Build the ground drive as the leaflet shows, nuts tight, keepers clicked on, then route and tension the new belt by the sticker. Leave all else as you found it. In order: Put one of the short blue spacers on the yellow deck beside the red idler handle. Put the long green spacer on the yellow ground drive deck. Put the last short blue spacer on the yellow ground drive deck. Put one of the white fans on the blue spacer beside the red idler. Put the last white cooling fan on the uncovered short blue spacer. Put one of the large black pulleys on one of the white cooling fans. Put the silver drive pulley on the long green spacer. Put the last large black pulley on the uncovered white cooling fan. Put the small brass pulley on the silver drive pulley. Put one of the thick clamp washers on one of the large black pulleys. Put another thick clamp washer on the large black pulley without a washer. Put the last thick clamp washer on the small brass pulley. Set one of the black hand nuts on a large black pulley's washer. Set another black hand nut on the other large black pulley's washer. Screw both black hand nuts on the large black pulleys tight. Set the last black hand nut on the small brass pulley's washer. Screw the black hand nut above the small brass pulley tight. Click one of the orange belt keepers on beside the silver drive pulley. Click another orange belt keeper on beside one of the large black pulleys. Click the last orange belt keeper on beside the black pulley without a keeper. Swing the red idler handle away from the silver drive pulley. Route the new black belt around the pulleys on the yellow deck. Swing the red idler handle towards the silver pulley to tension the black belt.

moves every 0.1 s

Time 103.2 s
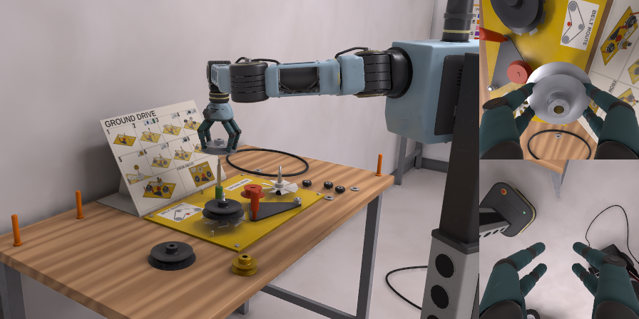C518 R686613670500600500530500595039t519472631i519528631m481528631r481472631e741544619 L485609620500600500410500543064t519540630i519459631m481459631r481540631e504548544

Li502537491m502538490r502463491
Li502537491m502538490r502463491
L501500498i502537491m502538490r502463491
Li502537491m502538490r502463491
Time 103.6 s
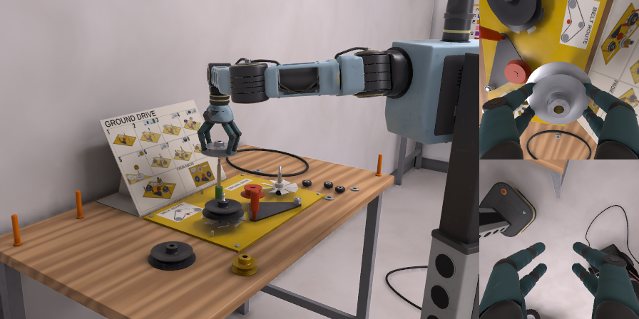C518 R686613670500600500530500595039t519472631i519528631m481528631r481472631e741544619 L485610620500600500410500543064t519540630i519459631m481459631r481540631e504549545

L501499499i502537491m502538490r502463491
Li502537491m502538490r502463491
Li502537491m502538490r502463491
Li502537491m502538490r502463491
Li502537491m502538490r502463491
Li502537491m502538490r502463491
Li502537491m502538490r502463491
L501499498i502537491m502538490r502463491
Li502537491m502538490r502463491
Li502537491m502538490r502463491
Li502537491m502538490r502463491
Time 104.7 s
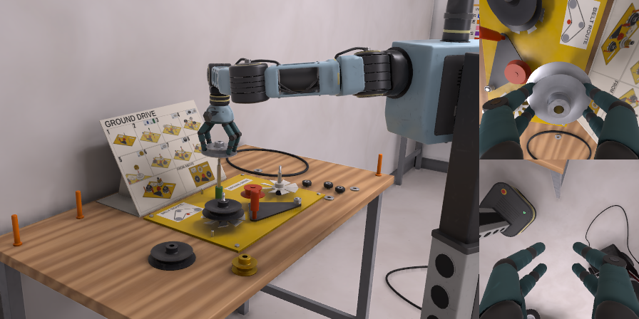C518 R686613670500600500530500595039t519472631i519528631m481528631r481472631e741544619 L485610619500600500410500543064t519540630i519459631m481459631r481540631e504549545

Li502537491m502538490r502463491
Li502537491m502538490r502463491
Li502537491m502538490r502463491
L500501499i502537491m502538490r502463491
L500506499i502537491m502538490r502463491
L500512500i502537491m502538490r502463491
L500517500i502537491m502538490r502463491
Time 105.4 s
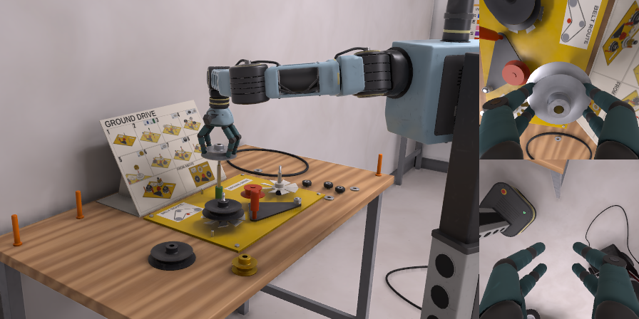C518 R686613670500600500530500595039t519472631i519528631m481528631r481472631e741544619 L485613620500600500410500543064t519540630i519459631m481459631r481540631e504549545

L500520499i502537491m502538490r502463491
L501522499i502537491m502538490r502463491
L501525499i502537491m502538490r502463491
L501530499i502537491m502538491r502463491
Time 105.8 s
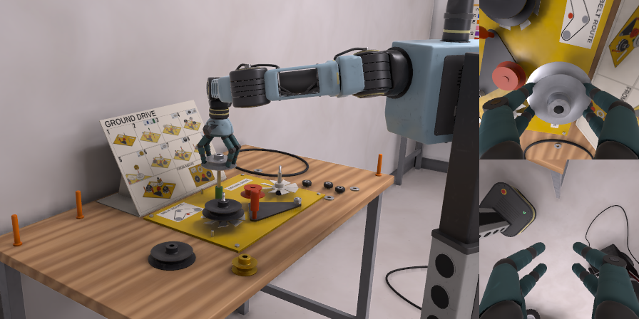C518 R686613670500600500530500595039t519472631i519528631m481528631r481472631e741544619 L485621620500600500410500543064t519540630i519459631m481459631r481540631e504552546

L500535498i502537491m502538491r502463491
L500538498i502537491m502538490r502463491
L500535499i502537491m502538490r502463491
L500529498i502537491m502538491r502463491
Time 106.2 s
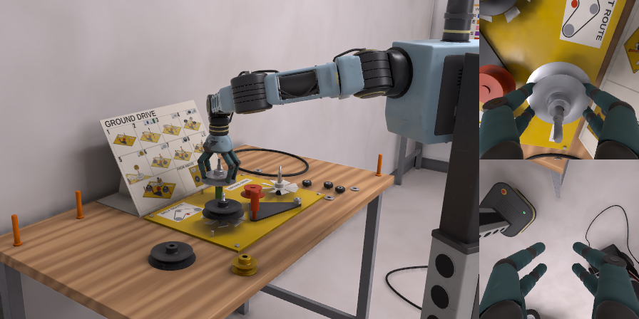C518 R686613670500600500530500595039t519472631i519528631m481528631r481472631e741544619 L485634620500600500410500543064t519540630i519459631m481459631r481540631e505556549

L500519498i502537491m502538491r502463491
L500509499i502537491m502538491r502463491
Li502537490m502538490r502463491
Li502537490m502538490r502463491
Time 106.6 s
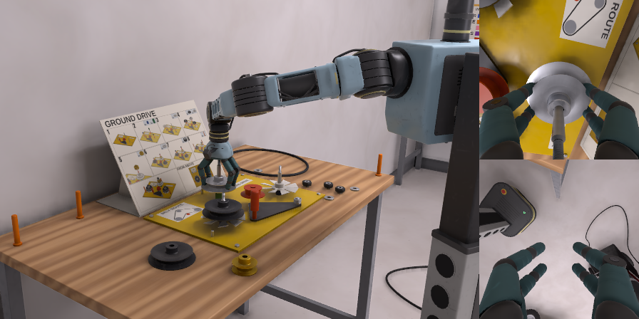C518 R686613670500600500530500595039t519472631i519528631m481528631r481472631e741544619 L485638620500600500410500543064t519540630i519460631m481459631r481540631e506558550

Li502537490m502538490r502463491
Li502537491m502538490r502463491
L500499498t499483499i502529495m502529495r502471495
Lt500494500i501510500m501510500r501490500
Lt500501500i500499500m500499500r500501500
Lt500503500i500497500m500497500r500503500
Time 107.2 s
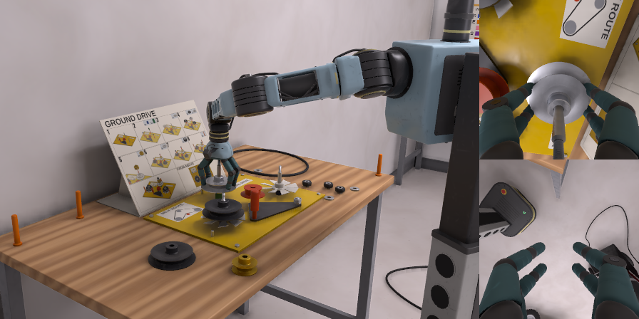C518 R686613670500600500530500595039t519472631i519528631m481528631r481472631e741544619 L485638620500600501410500543068t519542631i519457631m481457631r481543631e506558550

L500500499t500505500i500496500m500496500r500504500
Lt500510500i500491500m500491500r500509500
Lt500508500m500490500r500510500
Lt500504500i500495500m500495500r500506500
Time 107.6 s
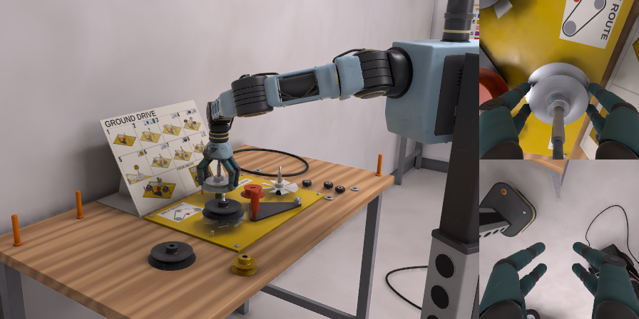C518 R686613670500600500530500595039t519472631i519528631m481528631r481472631e741544619 L485638619500600500410500543085t519551631i519450631m481448631r481551631e506558550

Lm500499500r500501500
Lm500502500
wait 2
L501491499t500510500i500490500m500490500r500510500
L501481499
L501465499
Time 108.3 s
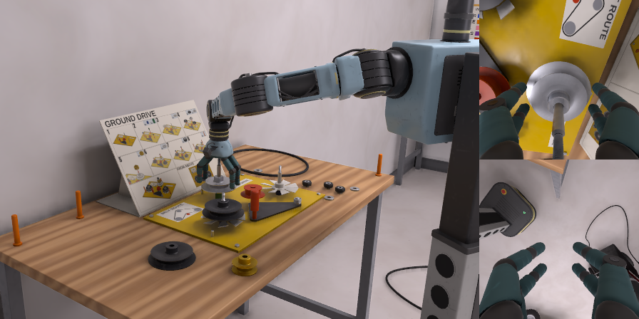C518 R686613670500600500530500595039t519472631i519528631m481528631r481472631e741544619 L485636620500600501410500543100t519558631i519442631m481442631r481558631e506557549

L500452498
L500441496
L498440491
L494454474
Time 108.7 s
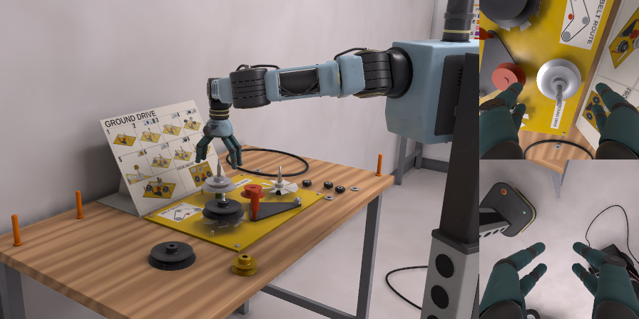C518 R686613670500600500530500595039t519472631i519528631m481528631r481472631e741544619 L485618619500600501410499543106t519561631i519439631m481439631r481561631e504551545

L489473457499500500500
L486492443
L484503437
L483508435
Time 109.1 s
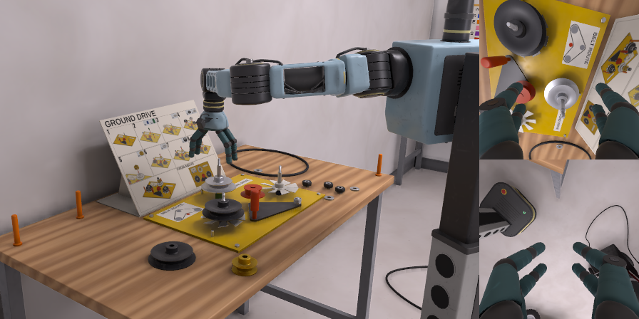C518 R686613670500600500530500595039t519472631i519528631m481528631r481472631e741544619 L480612602499600501410499543106t519561631i519439631m481439631r481561631e504547530

L483510435
L484510436
L484511436
L484511435e515489463
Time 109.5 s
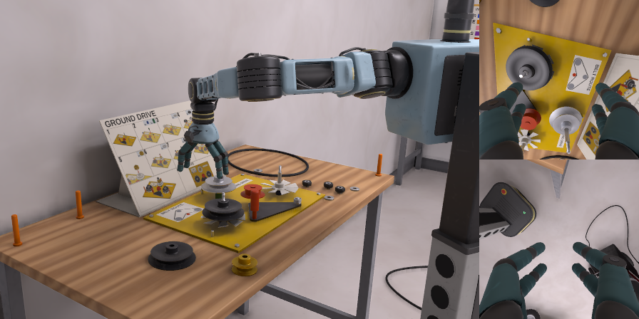C518 R686613670500600500530500595039t519472631i519528631m481528631r481472631e741544619 L475615583500600501410499543106t519561631i519439631m481439631r481561631e508542514

L484510435
L484510435
L484511436
L484511436
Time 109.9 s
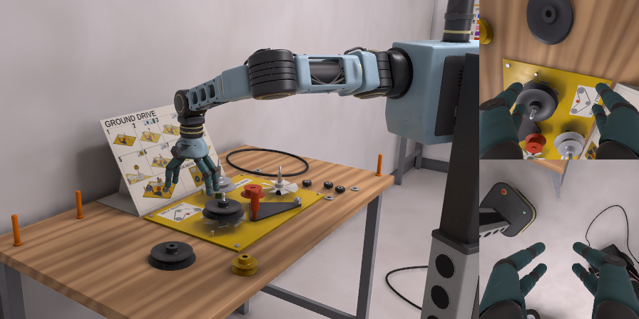C518 R686613670500600500530500595039t519472631i519528631m481528631r481472631e741544619 L468620559500600500410500543106t519561631i519439631m481439631r481561631e514538503

L484511436
L484512436
L485515438
L487525447
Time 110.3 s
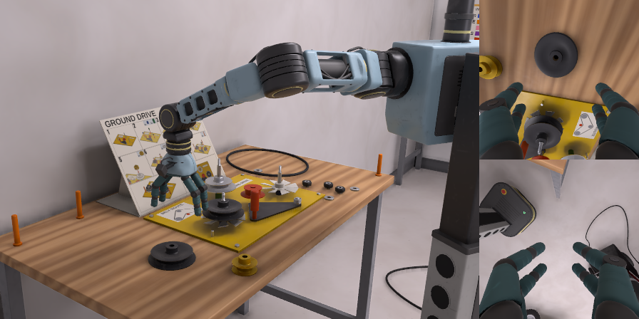C518 R686613670500600500530500595039t519472631i519528631m481528631r481472631e741544619 L462624540500600501410500543106t519561631i519439631m481439631r481561631e518535498

L490535459e496510503
L494536475
L497529488
L500517496
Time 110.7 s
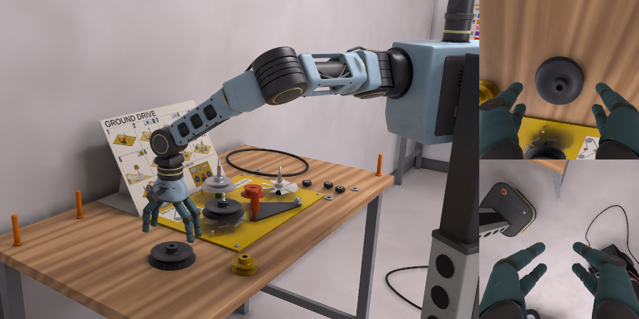C518 R686613670500600500530500595039t519472631i519528631m481528631r481472631e741544619 L458636526500600500410500543106t519561631i519439631m481439631r481561631e516539500

L501508499
hold
hold
hold
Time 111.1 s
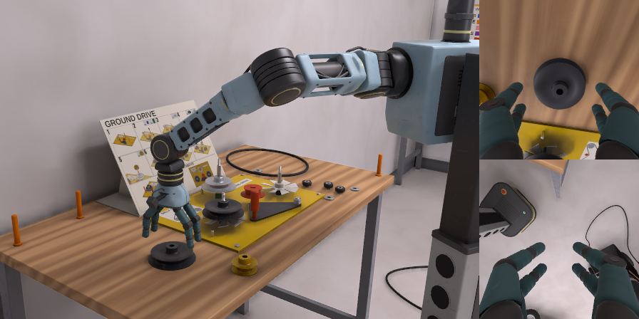C518 R686613670500600500530500595039t519472631i519528631m481528631r481472631e741544619 L458638526500600500410500543106t519561631i519439631m481439631r481561631e516539500

L501505499
L501512499
L501520500
L501525500
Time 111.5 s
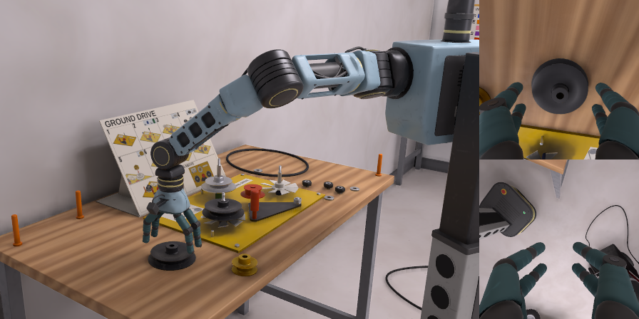C518 R686613670500600500530500595039t519472631i519528631m481528631r481472631e741544619 L458643526500600500410500543106t519561631i519439631m481439631r481561631e515540502

L501525500
L500520499
L501512499499501500500
L501505499
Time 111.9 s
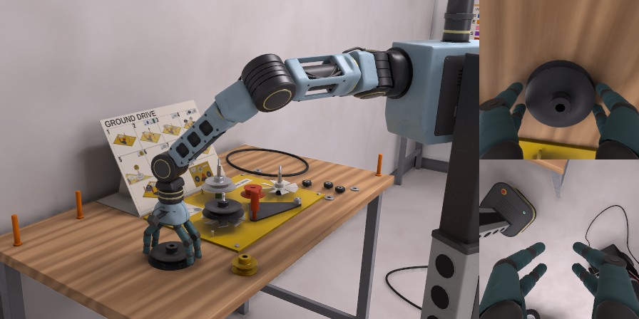C518 R686613670500600500530500595039t519472631i519528631m481528631r481472631e741544619 L458649526500600500410500543106t519561631i519439631m481439631r481561631e512543506

hold
Lt500493500i500506500m500506500r500494500
Lt500487500i500512500m500512500r500488500
Li500512500m500512500
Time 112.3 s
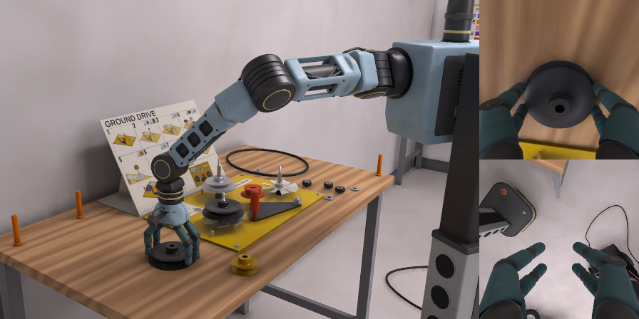C518 R686613670500600500530500595039t519472631i519528631m481528631r481472631e741544619 L458649526500600499410500543091t519553631i519446631m481445631r481555631e512543507

Lt500493502i500509502m500509502r500491502
Lt500478501i500534500m500535500r500466500
L501499499t500461497i500558490m500559490r500443490
Lt499456493i500565482m500566483r500435483
hold
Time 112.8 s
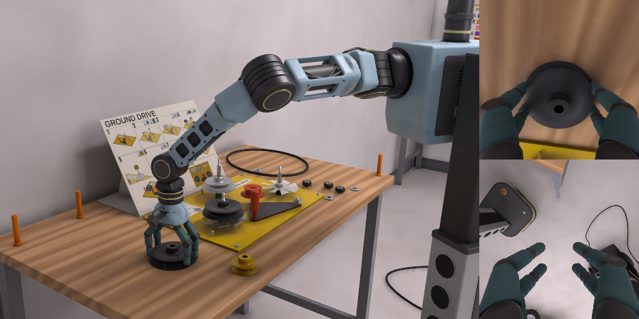C518 R686613670500600500530500595039t519472631i519528631m481528631r481472631e741544619 L458649526500600499410501543085t520550631i519449632m481447632r481552632e512543507

Lm500565482
L501500500
Lm500565483
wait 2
L501492499
L501482500
L503465502
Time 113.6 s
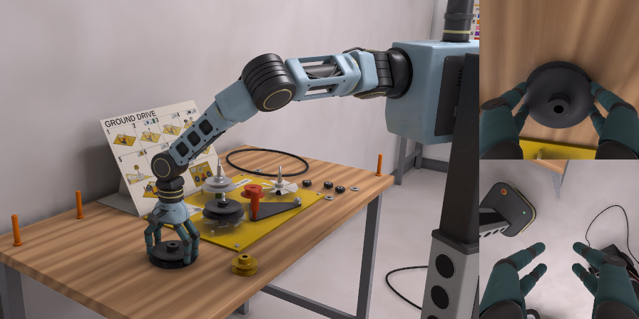C518 R686613670500600500530500595039t519472631i519528631m481528631r481472631e741544619 L458648526500600499410501543084t520549631i519449632m481447632r481552632e512542506

L507451506501500501500
L512443514e521481473
L518443523e519485477
L525452534
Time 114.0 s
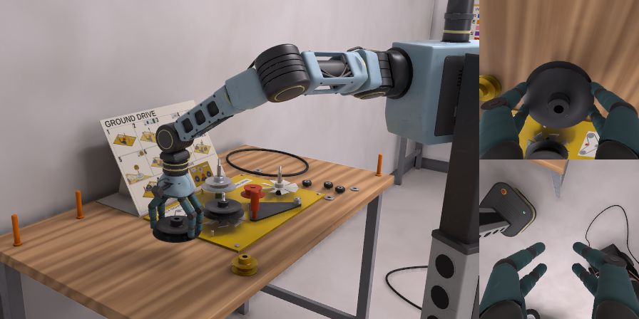C518 R686613670500600500530500595039t519472631i519528631m481528631r481472631e741544619 L462631530499600500410499543084t520549631i519449632m481447632r481552632e519536497

L531462543
L535474549
L537482553
L539488554
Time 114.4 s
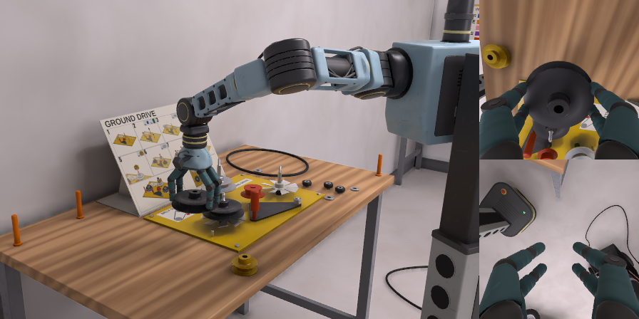C518 R686613670500600500530500595039t519472631i519528631m481528631r481472631e741544619 L473620546499600500410499543084t520549631i519449632m481447632r481552632e521533495

L540490555e489506512
L540490554e488509513
L540490555
L539491554
